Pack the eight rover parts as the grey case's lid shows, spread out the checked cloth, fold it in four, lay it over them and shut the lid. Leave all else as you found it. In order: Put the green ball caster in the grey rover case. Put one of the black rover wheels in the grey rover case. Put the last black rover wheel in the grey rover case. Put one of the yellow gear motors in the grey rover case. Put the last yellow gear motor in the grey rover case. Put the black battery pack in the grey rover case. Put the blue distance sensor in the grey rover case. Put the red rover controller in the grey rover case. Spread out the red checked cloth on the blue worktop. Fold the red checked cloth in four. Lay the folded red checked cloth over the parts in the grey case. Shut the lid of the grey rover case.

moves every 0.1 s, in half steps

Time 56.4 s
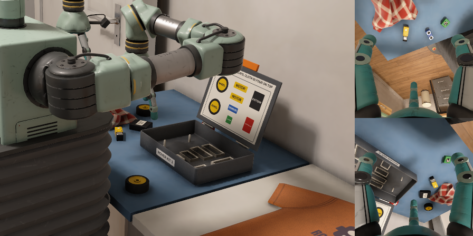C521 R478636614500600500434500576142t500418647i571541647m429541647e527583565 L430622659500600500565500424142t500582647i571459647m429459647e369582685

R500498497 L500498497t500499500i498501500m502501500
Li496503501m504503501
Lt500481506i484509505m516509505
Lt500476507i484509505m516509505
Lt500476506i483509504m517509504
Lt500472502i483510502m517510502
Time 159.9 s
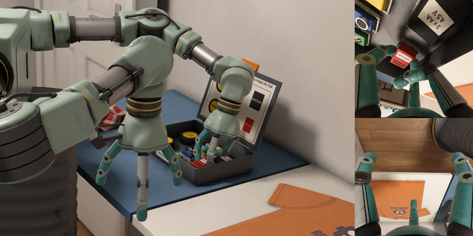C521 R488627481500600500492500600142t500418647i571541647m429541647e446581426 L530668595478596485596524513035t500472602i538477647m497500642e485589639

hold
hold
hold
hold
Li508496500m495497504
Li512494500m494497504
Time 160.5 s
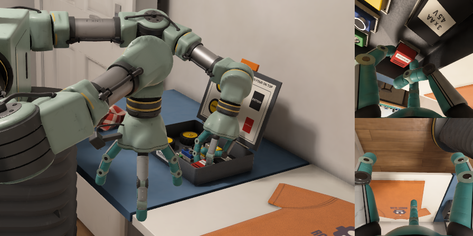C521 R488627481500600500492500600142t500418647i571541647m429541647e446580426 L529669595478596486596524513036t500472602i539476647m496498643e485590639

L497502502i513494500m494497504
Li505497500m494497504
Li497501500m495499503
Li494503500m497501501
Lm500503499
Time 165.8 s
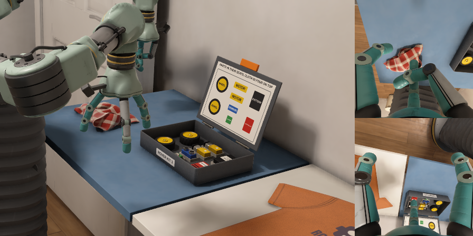C521 R472626547500600499472501596142t500418647i571541647m429541647e442581484 L477634699500600499594500467042t500472602i545474647m494497646e414562726

B494515509
hold
hold
hold
hold
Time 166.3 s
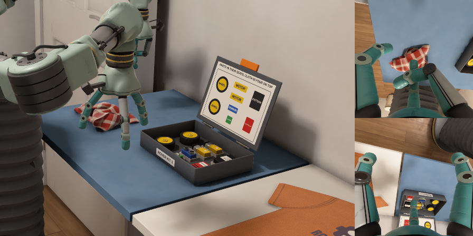C521 R472627550499600500471500596142t500418647i571541647m429541647e442581489 L475634703499600500595501468042t500472602i545474647m494497646e410562729

hold
hold
hold
hold
Rt500502500i499499499m497502498
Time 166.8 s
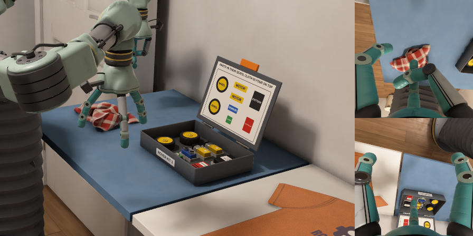C521 R471626551500600500471500596142t500418647i571541647m429541647e442581489 L474634703500600500595500469042t500472602i545474647m494497646e410562730

Rt500501500i496498501m492505496
Rt500518506i487493505m492505496
Rt500518506i487493504
Rt500518505i487493503
Rt500522502i487492502
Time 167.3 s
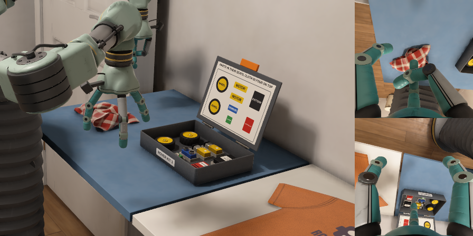C521 R471626551500600500471500596131t500436652i557533651m421546643e442581489 L474634703500600500595500469042t500472603i545474647m494497646e410562730

Rt500524500i488493501
Rt500524499i489493501
Rt500524496i492495500
Rt500523494i493496499
Rt500522492i495497499
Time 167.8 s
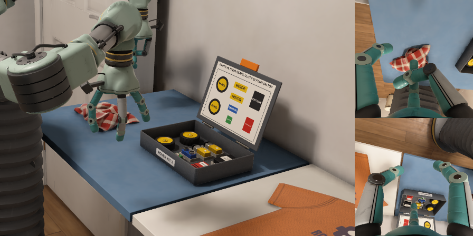C521 R471626551500600500471500596095t500473650i543525651m421546643e442581489 L474634703500600500595500469042t500472602i545474647m494497646e410562730

Rt500521491i495497499
Rt500520489i495497499
Rt500519487i496498498
R496498505500498500500t500522481i495497498
R498500524504490499500t500519482i496498497
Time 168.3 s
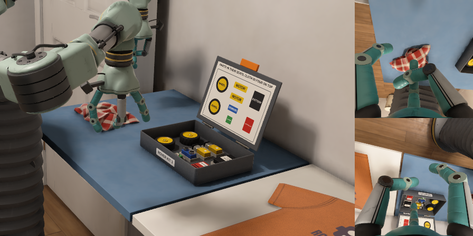C521 R471626551500600500471500596076t500506632i535520649m421546643e442581489 L474634703500600500595500469042t500472602i545474647m494497646e410562730

R498504551510478497500t500515485i496497498
R500510587518460494500t500513487i497498498
R502514618524446492500t500511488
R502518645530434490500t500508487
R503520662534426489500t500503493
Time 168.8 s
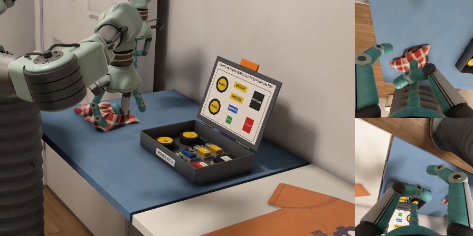C521 R472629567502599510449492585087t500527609i531518647m421546643e449581495 L474634703500600500595500469042t500472602i545474647m494497646e410562730

R501522670536422488500t500500496
R502522675537420490500t500499497e575528591
R502522675537420490500e572532598
R503522676537420490500t500500496e571538609
R504524678539420489500t500500496e566546613
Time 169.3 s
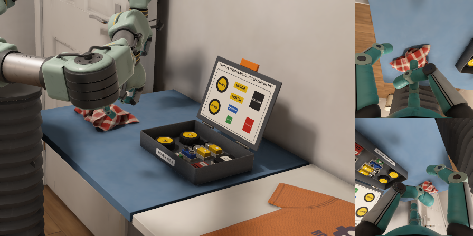C521 R473633599497595532413481546087t500527603i531518646m421546643e463586512 L474634703500600500595500469042t500472602i545474647m494497646e410562730

R504526678539420489500t500500496e561552619
R501532676539420489500e554556627
R499538674539420489500
R495546672538420487500
R494552671538418487500t500500501
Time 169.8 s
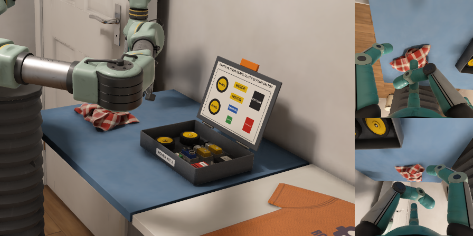C521 R474639632481586548402483492087t500527599i531518646m421546643e473596535 L474634703500600500595500469042t500472602i545474647m494497646e410562730

R491556670538418487500t500500502
R491558670539418489500
R490560669539420489500t500501502
R491562660537424490500
R492574628530440490500t500500498
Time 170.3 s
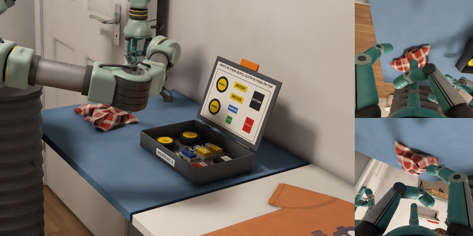C521 R472650664460575552419497441087t500528601i531518646m421546643e475607566 L474634704500600500595500469042t500472602i545474647m494497646e410562730

R497584587522458493500t500499497
R500586544514476495500
R502578516
R501552502
R499530496
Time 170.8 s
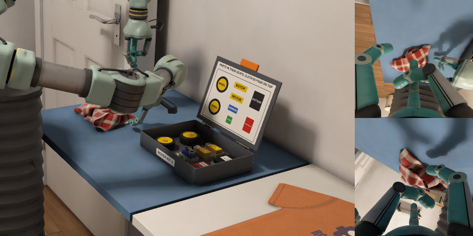C521 R472665675452572550432506427087t500527598i531518646m421546643e471616582 L474634704500600500595500469042t500472603i545474647m494497646e409562730

Rt500500501
R498502497
Rt500501501
Rt500501502
Rt500501502
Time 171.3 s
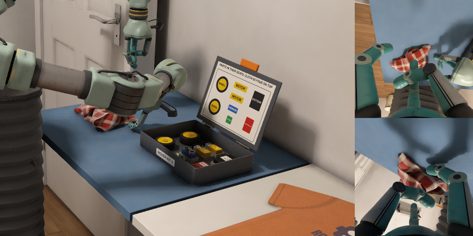C521 R472667675452572550432506427087t500528601i531518646m421546643e471616582 L474634704500600500595500469042t500472602i545474647m494497646e409562730

hold
R499496496t500499498
R498496494
Rt500499497
hold
hold
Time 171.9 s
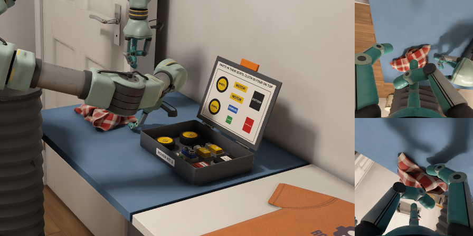C521 R472666675452572550432506427087t500527598i531518646m421546643e471616581 L474634704500600500595500469042t500472602i545474647m494497646e409562730

hold
Rt500500501i491495500m505497502
Ri493497502
Rt500500502i493496502m505497502
Ri493496502m506497502
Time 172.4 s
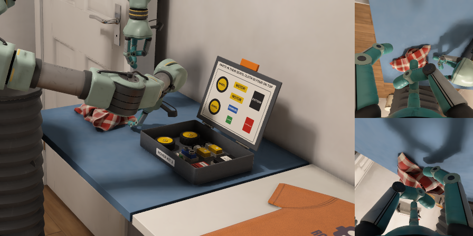C521 R472666675452572550432506427078t500527599i524514648m426543645e471616581 L474634704500600500595500469042t500472602i545474647m494497646e409562730

Rt500501502i493496501m506497502
Rt500501502i493496501m506497502
Rt500501502i491495499m504497501
Ri490494498
Ri490494497
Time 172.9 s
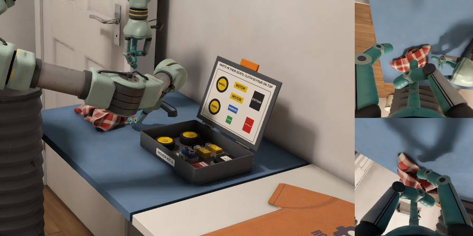C521 R472666675452572550432506427064t500529602i512507648m433538647e471616581 L474634704500600500595500469042t500472602i545474647m494497646e409562730

hold
hold
R490504507
R485512516
R479516525
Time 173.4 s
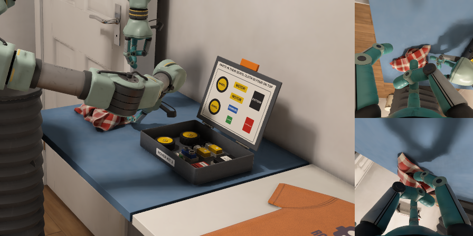C521 R471668676452572550432506427060t500529602i507504647m434538647e470617582 L474634704500600500595500469042t500472602i545474647m494497646e409562730

R478514531
R480506530
R481500529
R483496525
R483492525
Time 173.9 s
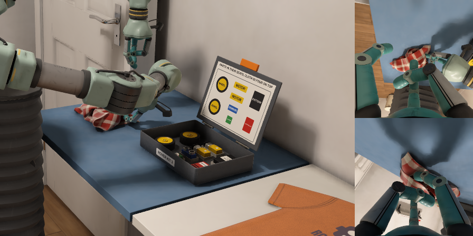C521 R468669682452572550432506427060t500529602i507504647m434538647e469618587 L474634704500600500595500469042t500472602i545474647m494497646e409562730

R485488523
R487484522504502502500
R492478516509502508500
R494474509515502514500
R497472502517500517500
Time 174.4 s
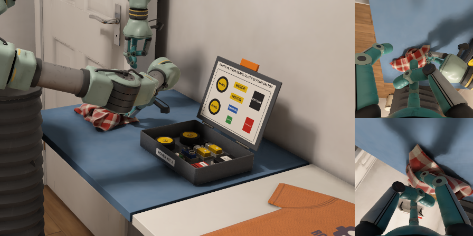C521 R467666686450568554431506428060t500529602i507504647m434538647e468618590 L474634704500600500595500469042t500472602i545474647m494497646e410562730

R499474498519500516500
R499478496514500512500
R499486496
hold
hold
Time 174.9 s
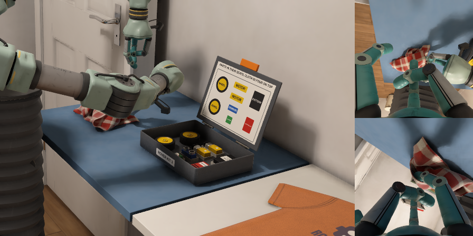C521 R467663686445560558431507428060t500529602i507504647m434538647e467620589 L474634704500600500595500469042t500472602i545474647m494497646e410562730

hold
Ri497498497m508496501
Ri497498498m516491504
Rm516491503
Rm516491502
Rm516490501
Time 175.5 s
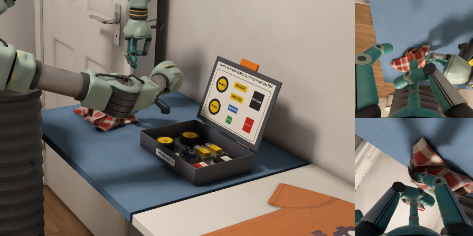C521 R467663686445560558431507428043t500529602i504502645m452528650e467621588 L474634704500600500595500469042t500472602i545474647m494497646e410562730

Rm516491500
Rm516491499
Rm516491498
Rm514492498
Rm513493498
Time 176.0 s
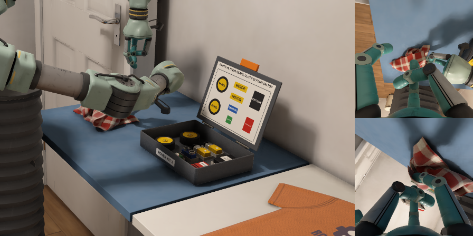C521 R467663686445560558431507428026t500529602i504502645m475515649e467621588 L474634704500600500595500469042t500472602i545474647m494497646e410562730

Rm512493498
Rm511493497
Rm511493497
Rm511494496
Rm511494496
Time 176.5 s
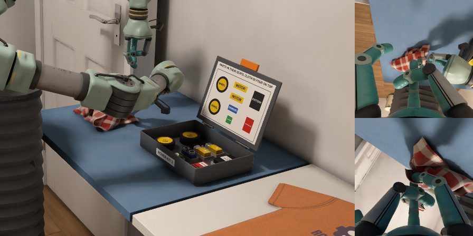C521 R467663686445560558431507428014t500529602i505502645m490506645e467621588 L474634704500600500595500469042t500472602i545474647m494497646e410562730

Rt500499499m510494496
Rt500499498
hold
hold
Ri497502499
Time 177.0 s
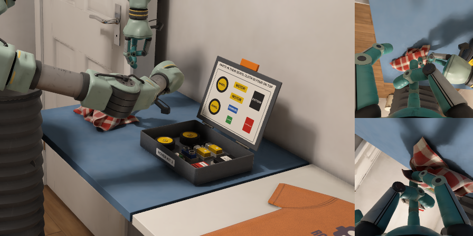C521 R467663686445560558431507428012t500528600i507500645m493503645e467621588 L474634704500600500595500469042t500472603i545474647m494497646e410562730

Rt500500501
Rt500501502
hold
hold
Rt500499498
hold
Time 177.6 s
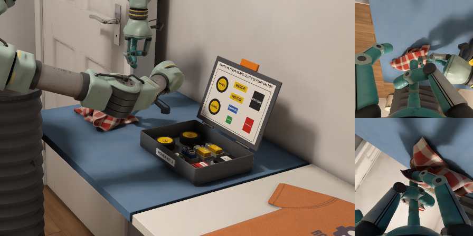C521 R467663686445560558431507428013t500528601i507500645m493503645e467621588 L474634704500600500595500469042t500472602i545474647m494497646e410562730

Rt500499498
R496492495500498497500
R494474492503494490500
R489454486503490480500
R483438480506484471500t500500501
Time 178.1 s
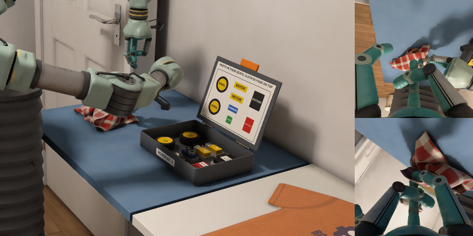C521 R466660685447563557433511426012t500528600i507500645m493503645e468619587 L474634704500600500595500469042t500472602i545474647m494497646e410562730

R477430475510476463500t500501502
R466436471516466454500t500501502
R458442466521458447500
R450452462524452442500t500500498
R446456460525448439500
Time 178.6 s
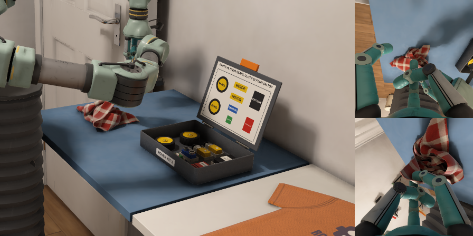C521 R460649680456572553459537416013t500528601i507500645m493503645e473610580 L474634704500600500595500469042t500472602i545474647m494497646e410562730

R445460459525446439500t500499498
R445460459525446439500 L498500494
R445464459525444439500 L500514483500496500500
R445468459523442441500t500500501 L501530467500494500500
R443472460520440443500 L503548453500492500500
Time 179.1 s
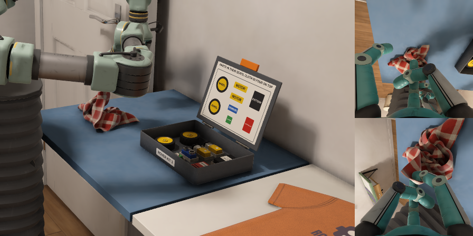C521 R450643673467579551509557418012t500528600i507500645m493503645e475602573 L474637701499600499595500470042t500472602i545474647m494497646e410563729

R444476462517438445500t500501502 L506556444502490499500
R442480461515436447500t500501502 L505562439502488499500
R442482461512436446500 L507562438502488499500
R443484463512436446500t500499498 L505564436500488500500
R447484465512440449500 L505562439499490498500
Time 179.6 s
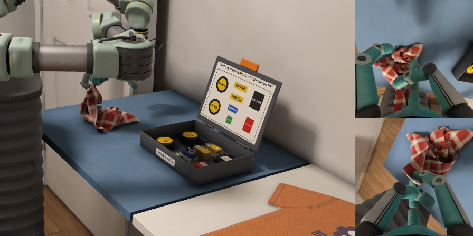C521 R440640666477585548559551437013t500528601i507501645m493503645e476592572 L475649691500600500597500477042t500472602i545474647m494497646e417569726

R453486470511448457500 L504556445499490498500
R462488476508460467500 L504546455499492498500
R475492483505474479500 L502530469500494500500
Rt500500501
Rt500501501
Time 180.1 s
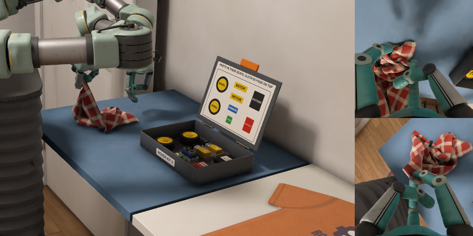C521 R435639663482587546579541454012t500527600i507501645m493503645e476585572 L476656684500600500598500481042t500472602i545474647m494497646e422574722

Rt500501502 L498500497
Rt500501502
hold
Rt500499498
hold
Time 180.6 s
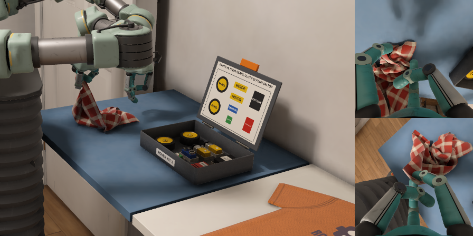C521 R435639663482587546579541455013t500528601i507501645m493503645e476585572 L476657684500600500598500482042t500472602i545474647m494497646e422574722

hold
L498496497
hold
Rt500500501
Rt500501501
Rt500501502
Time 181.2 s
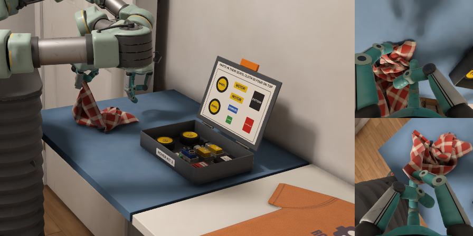C521 R435639663482587546579541455012t500528600i507501645m493503645e476585572 L476656684500600500598500482042t500472603i545474647m494497646e422574722

Rt500501502
L499498498
Rt500499498
Li497502500m496497501
Li491506500m495497500
Li491506500m495497500
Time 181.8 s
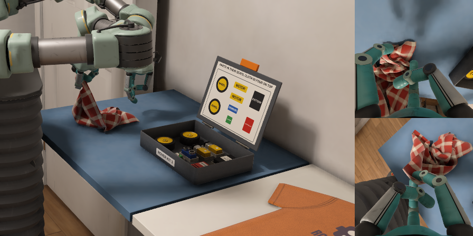C521 R435639663482587546579541455012t500527600i507501645m493503645e476585572 L476656684500600500598500482042t500472602i543475647m492495646e422574722

Li491505500m495497500
Rt500500501 Li492504500m495497499
Rt500501501 Li492504500m495497499
Rt500501502 Li492504500m494497500
Rt500501502 Li494504500m492496501
